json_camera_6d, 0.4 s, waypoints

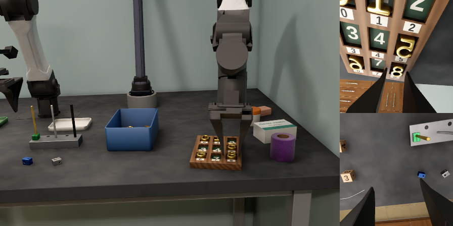R -386 -11 784, 3 96 28, 100 -6 7, 75. L 129 79 739, -4 99 -10, 98 2 -19, 30. Camera 324, -4 -96 -29
{"right": {"position": [-0.386, -0.011, 0.784], "rotation": [-0.086, -0.277, 0.957, 0.996, -0.056, 0.074], "gripper": 0.075}, "left": {"position": [0.129, 0.079, 0.739], "rotation": [0.186, 0.109, 0.976, 0.982, 0.015, -0.189], "gripper": 0.030}}

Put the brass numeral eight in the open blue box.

{"right": {"position": [-0.386, -0.011, 0.784], "rotation": [-0.086, -0.277, 0.957, 0.996, -0.056, 0.074], "gripper": 0.075}, "left": {"position": [0.129, 0.079, 0.739], "rotation": [0.186, 0.109, 0.976, 0.982, 0.015, -0.189], "gripper": 0.008}}
